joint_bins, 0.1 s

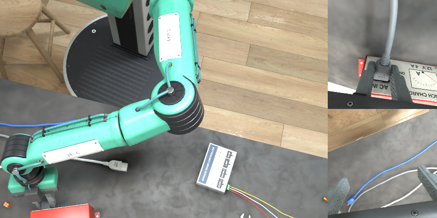R joints 110 33 -84 108 -68 100 -102, 491 -102 231, 0 0 -100, 0 100 0, 110. L joints 105 30 -113 89 80 -76 93, 710 199 52, 33 22 -92, -54 84 1, 24. Torso joints 487. Camera 700 534 1086, -33 -15 -93, -43 90 0

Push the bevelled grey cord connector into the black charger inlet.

128 128 128 129 128 128 128 255 128 128 128 131 128 127 130 3 128
